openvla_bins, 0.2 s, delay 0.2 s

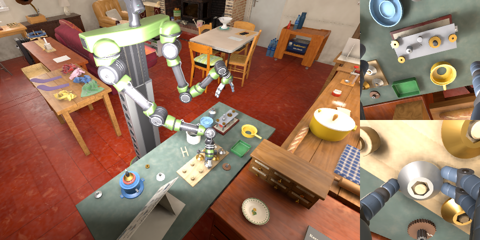R 196 297 1291, 3 75 66, 3 -66 75, 51, tips 0 -35 145, 12 34 146, -12 34 146. L 350 -211 1450, 3 75 66, 91 -29 29, 126, tips 0 75 145, 12 -74 147, -12 -74 147. Base. Camera 1875, -3 -75 -66

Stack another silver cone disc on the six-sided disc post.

115 110 107 128 134 134 74 128 128 128 128 128 128 128 128 128 128 128 128 128 128 128 255 128 128 128 128 128 128 128 128 128 128 128 128
